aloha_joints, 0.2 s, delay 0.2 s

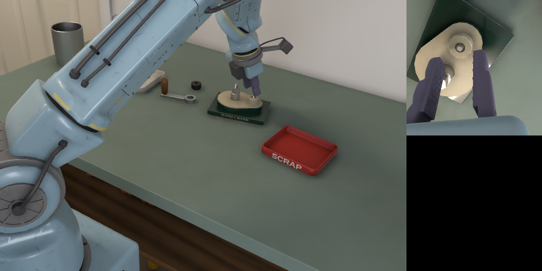R joints 33 46 43 96 -77 52 -119, 653 -93 77, 29 -19 -94, -55 -83 0, 32. Torso joints 490. Base. Camera -187 -410 527, 73 39 -55, 50 -86 6
[0.582, 0.808, 0.750, 1.681, -1.341, 0.910, -2.078, 0.44, 0.490, 0.000, 0.000, 0.000]

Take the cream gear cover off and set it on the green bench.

[0.572, 0.867, 0.735, 1.665, -1.399, 0.885, -2.027, 0.44, 0.490, 0.000, 0.000, 0.000]
